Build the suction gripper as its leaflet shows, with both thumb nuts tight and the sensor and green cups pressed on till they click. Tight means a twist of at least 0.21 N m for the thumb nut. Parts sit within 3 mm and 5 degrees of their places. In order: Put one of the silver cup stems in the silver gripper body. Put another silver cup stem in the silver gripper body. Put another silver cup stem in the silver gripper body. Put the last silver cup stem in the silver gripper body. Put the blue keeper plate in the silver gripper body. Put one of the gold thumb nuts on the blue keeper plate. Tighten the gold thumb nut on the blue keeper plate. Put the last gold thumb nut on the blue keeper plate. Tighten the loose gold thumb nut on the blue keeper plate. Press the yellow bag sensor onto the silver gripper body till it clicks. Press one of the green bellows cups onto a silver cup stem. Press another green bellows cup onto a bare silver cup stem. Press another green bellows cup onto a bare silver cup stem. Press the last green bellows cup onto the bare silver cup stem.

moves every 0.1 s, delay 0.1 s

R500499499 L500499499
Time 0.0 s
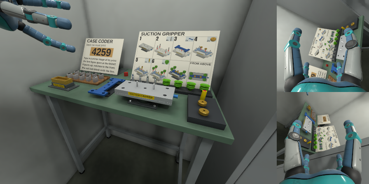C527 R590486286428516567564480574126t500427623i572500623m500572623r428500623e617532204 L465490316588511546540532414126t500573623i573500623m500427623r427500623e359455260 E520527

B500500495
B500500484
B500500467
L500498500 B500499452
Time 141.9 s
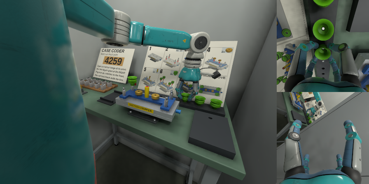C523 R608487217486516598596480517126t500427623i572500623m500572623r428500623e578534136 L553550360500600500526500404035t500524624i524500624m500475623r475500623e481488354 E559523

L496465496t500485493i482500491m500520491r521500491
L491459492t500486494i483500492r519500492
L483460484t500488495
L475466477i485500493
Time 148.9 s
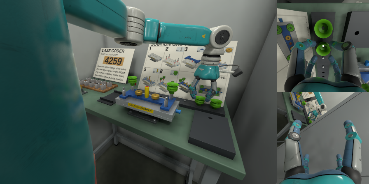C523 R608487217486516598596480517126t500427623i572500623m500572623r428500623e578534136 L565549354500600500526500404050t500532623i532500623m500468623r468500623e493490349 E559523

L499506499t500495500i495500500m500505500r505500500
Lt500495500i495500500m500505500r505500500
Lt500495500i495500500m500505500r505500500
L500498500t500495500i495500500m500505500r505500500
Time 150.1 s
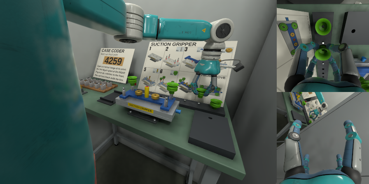C523 R608487217486516598596480517126t500427623i572500623m500572623r428500623e578534136 L565539353500600500526500404031t500522622i522500622m500477623r477500623e491483351 E559523

L475455484
L467462479t500488495i483500493m500518492r519500492
L461468475t500486493i481500491m500521490r521500490
L457478473t500485493i478500490m500523489r523500489
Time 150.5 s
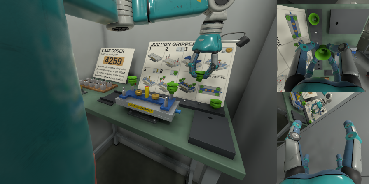C523 R608487217486516598596480518126t500427623i572500623m500572623r428500623e578534136 L553521346501600500526500404031t500522623i522500622m500477623r477500623e479475356 E559523

L455486472t500484492i477500489m500524488r524500488
L454496471
L455505471
L462516476499500501500
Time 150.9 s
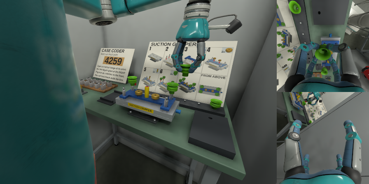C523 R608487217486516598596480518126t500427623i572500623m500572623r428500623e578534136 L534517333501600501526501404031t500521622i521500622m500477623r477500623e465472359 E559523

L470525481
L483525489t500487494i481500491m499520490r521500490
L493519496t500489495i485500493m499517492r517500492
L498510498
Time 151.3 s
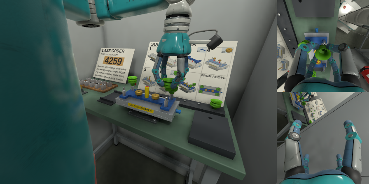C523 R608487217486516598596480518126t500427623i572500623m500572623r428500623e578534136 L523527326500600500526500404031t500521623i522500623m500477623r477500623e459475359 E559523

hold
Li484500493
L499498500
hold
L500499499
L500500499
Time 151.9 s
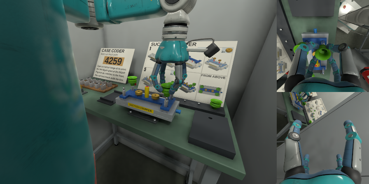C523 R608487217486516598596480517126t500427623i572500623m500572623r428500623e578534136 L523529326500600500526500404031t500522623i522500623m500477623r477500623e459476359 E559523

L500501499
L499502500
L499502500m499517492
L499503500m499517492
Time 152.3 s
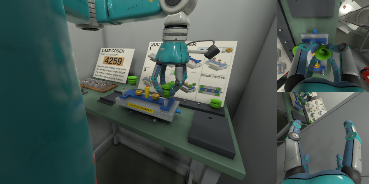C523 R608487217486516598596480517126t500427623i572500623m500572623r428500623e578534136 L523530326500600500526500404031t500522623i522500623m500477623r477500623e459477359 E559523

L500504500m499517493
L500503500
L499503500
L499503500m499517492
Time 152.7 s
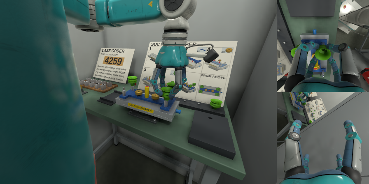C523 R608487217486516598596480517126t500427623i572500623m500572623r428500623e578534136 L523532326500600500526500404031t500522623i522500623m500477623r477500623e459478359 E559523

L499503500t500487494i482500491m499519491r520500491
Lt500486493i480500490m499522489r522500489
Lt500484493i478500489m499523489r524500488
Lt500484492m499523488
L499501500m499523488e500498500
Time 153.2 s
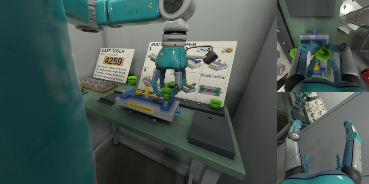C523 R608487217486516598596480517126t500427623i572500623m500572623r428500623e578534137 L523533326500600500526500404031t500521622i521500622m500478622r477500622e459478359 E559523

L499499500m499523488e500497500
L500497500m498523489e501497500
L500496500m498523489
Lm498523488
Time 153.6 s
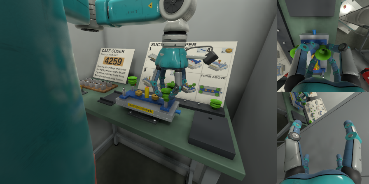C523 R608487217486516598596480517126t500427623i572500623m500572623r428500623e578534136 L523533326500600500526500404031t500521622i521500622m500478622r477500623e459477359 E559523

Lm498523488
Lm498523488
Lt500488494i483500492m499518492r519500491
Lt500496499i494500498m499506498r507500498
Lt500501500i501500500m500499500r499500500
Lt500502500i502500500m500498500r498500500
Lt500503500i503500500m500497500r497500500
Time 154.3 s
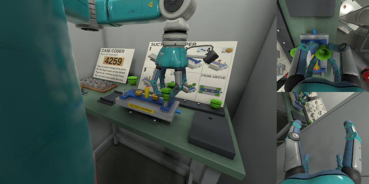C523 R608487217486516598596480517126t500427623i572500623m500572623r428500623e578534136 L523532326500600500526500404035t500524623i523500623m500475623r475500623e459477359 E559523

L499498500t500504500i504500500m500496500r497500500
Lt500507500i507500500m500494500r494500499
Li506500500r495500500
Li505500500
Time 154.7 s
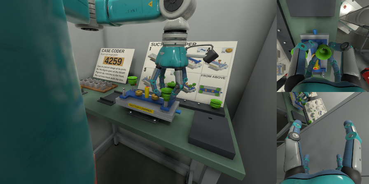C523 R608487217486516598596480517126t500427623i572500623m500572623r428500623e578534136 L523532326500600500526500404047t500530623i529500623m500470623r470500623e459477359 E559523

Lm500498500
L499496499
L499484499
L501471500
L508469503
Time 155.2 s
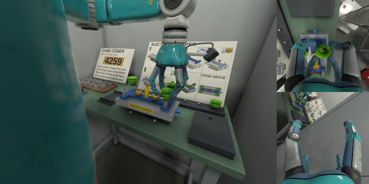C523 R608487217486516598596480517126t500427623i572500623m500572623r428500623e578534136 L523530326500600500526500404050t500531623i531500623m500469623r468500623e459475359 E559523

L518475507
L533488512
L545501516
L550508518
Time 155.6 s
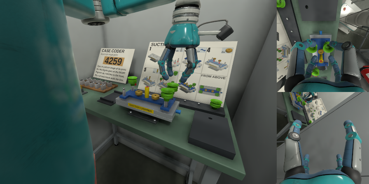C523 R608487217486516598596480517126t500427623i572500623m500572623r428500623e578534136 L534521330500600500526500404050t500531623i531500623m500469623r468500623e470474358 E559523

L550510518
L549512518
L549516518
L548519517501500499500
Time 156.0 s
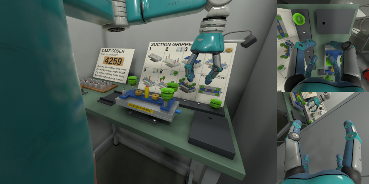C523 R608487217486516598596480517126t500427623i572500623m500572623r428500623e578534136 L553525337499600499526499404050t500531623i532500623m500469623r468500623e483478355 E559523

L544523516
L538526514
L530529511
L518526507
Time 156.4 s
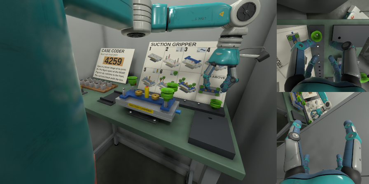C523 R608487217486516598596480517126t500427623i572500623m500572623r428500623e578534136 L574537345499600499527499404050t500531623i532500623m500469623r468500623e503484344 E559523

L508519504
L502509501
hold
L499499499
